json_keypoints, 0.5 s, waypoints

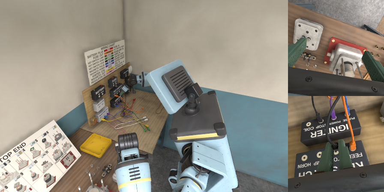R 704 -411 166, 58 -5 -81, 10 100 1, 11. L 340 336 229, 0 0 -100, -1 100 0, 110. Base. Camera 194 680 870, 22 -83 -52, -96 -28 4
{"right": {"points": [633.9, -405.2, 263.7, 702.3, -426.7, 166.2, 705.3, -396.0, 166.4]}, "left": {"points": [339.6, 335.3, 348.8, 339.1, 400.6, 229.0, 340.2, 270.6, 228.6]}, "base": [0.0, 0.0, 0.000]}

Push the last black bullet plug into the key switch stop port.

{"right": {"points": [623.4, -408.0, 246.5, 705.0, -425.4, 159.8, 707.0, -405.5, 159.9]}, "left": {"points": [339.7, 335.2, 348.8, 339.3, 400.5, 229.0, 340.4, 270.5, 228.6]}}
